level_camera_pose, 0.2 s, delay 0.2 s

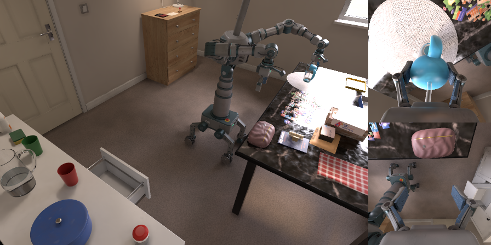R 468 664 1145, 0 100 0, -56 0 -83, 96. L 1110 834 1754, 0 100 1, -98 0 -20, 73. Base. Camera 1735, 2 64 77, 100 -3 0
R617666536500600500444500417096 L777709688500600501402500480073 B500500500

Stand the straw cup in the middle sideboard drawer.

L767692697500600501401500489069
